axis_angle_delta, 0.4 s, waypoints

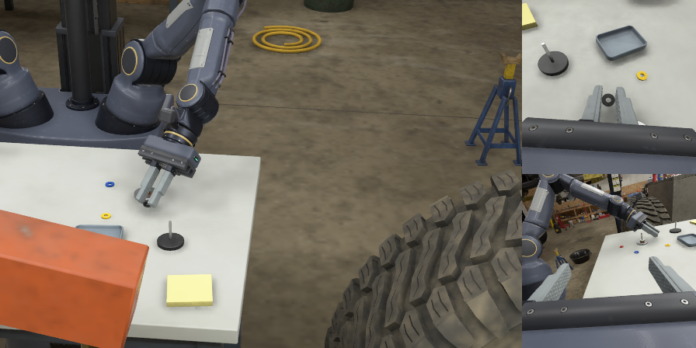R 460 -97 132, -11 99 -7, 99 10 -13, 110. L 611 295 32, 71 -35 -61, -44 -90 0, 18. Camera 1996 573 866, -87 -4 -48, -6 100 3

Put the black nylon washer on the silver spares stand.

right position: 0.0 0.0 0.0; rotation: 0.27 -0.95 -0.15 0.1
left position: -4.3 -1.0 4.3; rotation: 0.37 0.83 0.42 0.9; gripper: 1.6
